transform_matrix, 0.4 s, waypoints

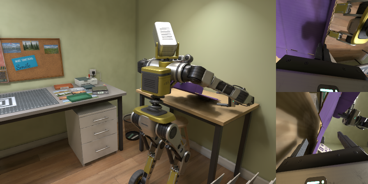R 459 -217 84, -25 96 -11, -28 4 96, 100. L 322 42 185, -30 4 -95, -94 13 31, 2. Base. Camera -928 -712 531, 67 68 -29, 71 -70 1
right matrix: -0.927 -0.278 -0.252 0.459 -0.273 0.037 0.961 -0.217 -0.258 0.960 -0.110 0.084; gripper: 0.100
left matrix: -0.139 -0.942 -0.305 0.322 -0.990 0.133 0.042 0.042 0.001 0.308 -0.951 0.185; gripper: 0.002
base: 0.000 0.000 0.000

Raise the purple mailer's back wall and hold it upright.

right matrix: -0.930 -0.273 -0.248 0.449 -0.267 0.036 0.963 -0.146 -0.254 0.961 -0.107 0.081
left matrix: -0.138 -0.942 -0.305 0.322 -0.990 0.131 0.042 0.042 0.001 0.308 -0.951 0.185; gripper: 0.000
